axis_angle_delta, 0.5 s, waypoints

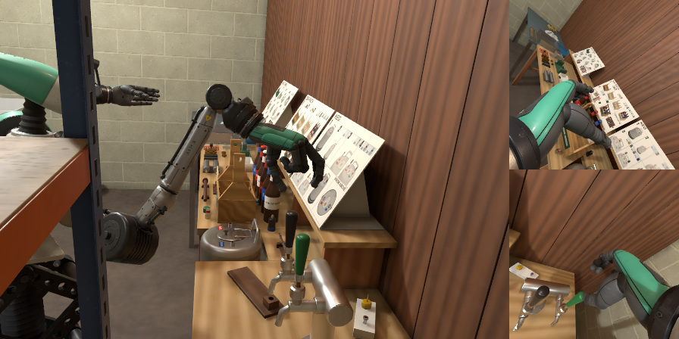R 377 -692 1227, 17 -29 -94, 56 -76 33, 50, tips 15 14 124, 24 79 125, 7 79 126, -10 40 66, -22 39 60. L 474 147 1277, 72 -69 -8, -69 -72 2, 96, tips 15 12 123, 21 -106 124, 4 -106 125, -13 -107 122, -28 -104 102. Base. Camera -179 -1202 1494, 62 72 -31, 77 -64 6

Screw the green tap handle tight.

done
